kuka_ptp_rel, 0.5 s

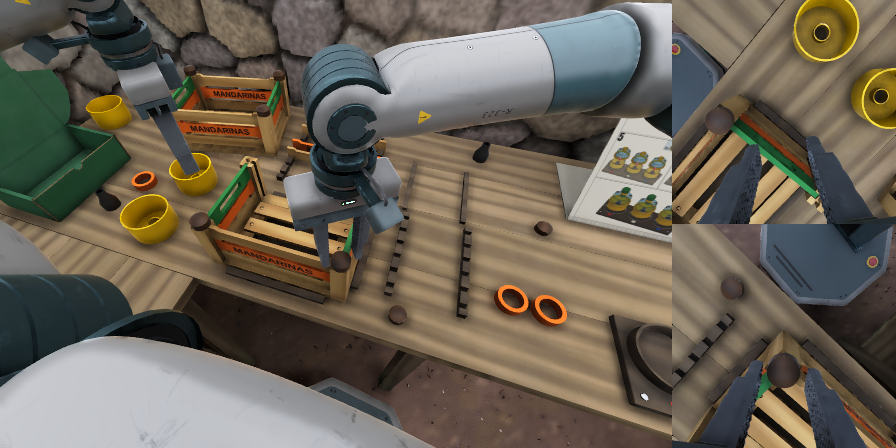R joints 101 -3 -88 119 -80 86 82, 340 120 162, 0 0 -100, -65 76 0, 42. L joints 119 84 -98 132 -74 103 15, 381 437 217, 0 0 -100, 57 82 0, 46. Torso joints 684. Base. Head 24 53. Camera 122 33 560, 54 24 -80, 40 -92 0

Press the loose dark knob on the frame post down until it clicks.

R: PTP_REL {A1 -0.03, A2 0.07, A3 0.01, A4 -0.05, A5 0.04, A6 0.05, A7 -0.11}
R: GRIP(10.4)
